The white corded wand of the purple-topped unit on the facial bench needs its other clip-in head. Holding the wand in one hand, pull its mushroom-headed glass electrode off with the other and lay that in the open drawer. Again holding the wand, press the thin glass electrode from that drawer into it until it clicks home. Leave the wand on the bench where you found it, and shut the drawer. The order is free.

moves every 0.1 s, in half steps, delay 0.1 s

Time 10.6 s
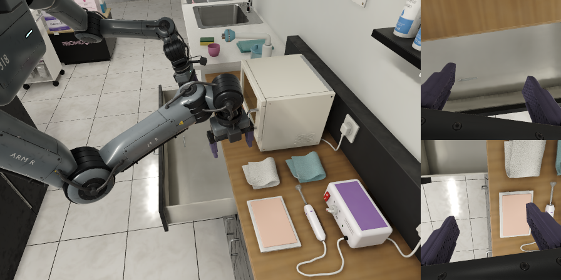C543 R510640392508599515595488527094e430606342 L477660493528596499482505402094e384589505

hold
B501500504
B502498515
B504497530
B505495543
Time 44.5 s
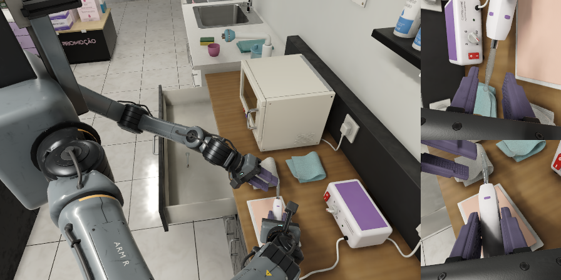C543 R543680361515557581598500481029e482598263 L540676387580557484444582513035e422652447

R572520523497480499500 L414504552500494500497e433536561
R582522528500478500500 L413518557500494500500e425534561
R584526527498476501500 L415524560501492502500e424526562
R586530526497474499500 L414528562499492503495e423518560
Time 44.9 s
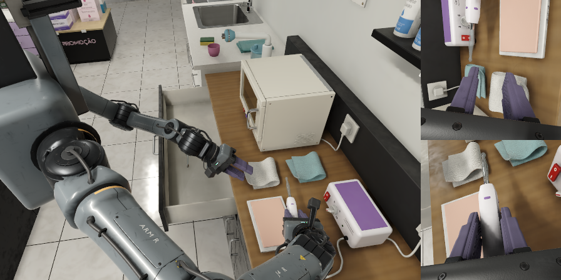C543 R558684366503558582600500496029e498599276 L521675399581558487443582510035e408659461

R586534526499478498500 L414528559499492503500e419510563
R561552519499486498500 L415526560500492500500e418502561
R536564510499492498500 L414526562500492500496e417496559
R517560500 L411530558499492503500e416490558
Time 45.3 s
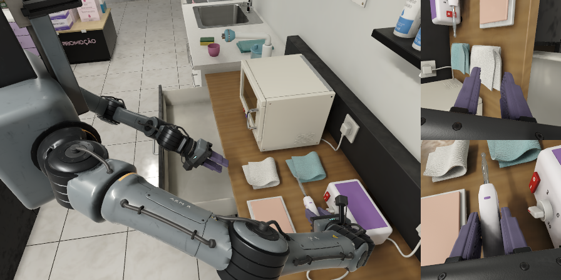C543 R575695371488559580599500514029e513611304 L500681414581558493442581506026e385661478

R506542498 L413528557499492503500e416482555
R505528497 L417524559500492500500e414476552
R503522498 L417526559500492500497e412472546
R500512500 L415526560499492503500e412468538
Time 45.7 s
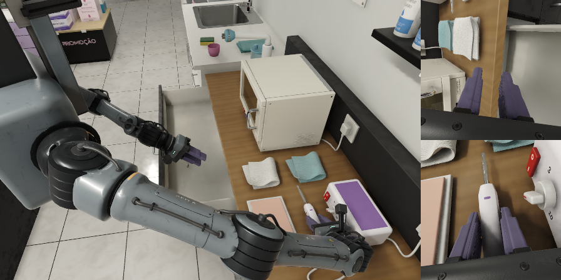C543 R577704371488559580599500515029e513618309 L481687428581559498441581502023e366656490

R500502500500500500508 L415526560499492503500e412466534
L414528559500492500500e410462528
R499502498500500500510 L414526559500492500497
R499502498500500500507 L415526560501492502500
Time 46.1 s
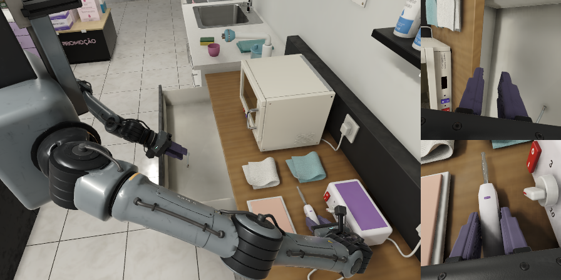C543 R577705371488559580599500514029e513618309 L461693441580560502440580499020e346647497

R499502498500500500519 L415526560501492502500
L414526559500492500500
L414526559500492500496
L417526559501492502500
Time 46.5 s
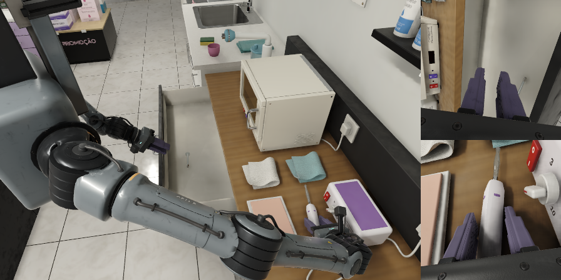C543 R577705371488559580599500514036e513618309 L442699455579561507440579495016e328634499

L420532557499492503500
L434554548498494501500e472464502
L454578536500496500500e495500496
L482588520e512536489
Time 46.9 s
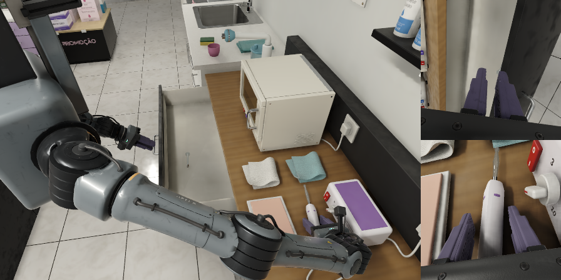C543 R576705371488559580599500514048e513618309 L426709467578562511439579492016e321627500

L498590504e521552485
R502500499 L503570501
L502546499
L500522500
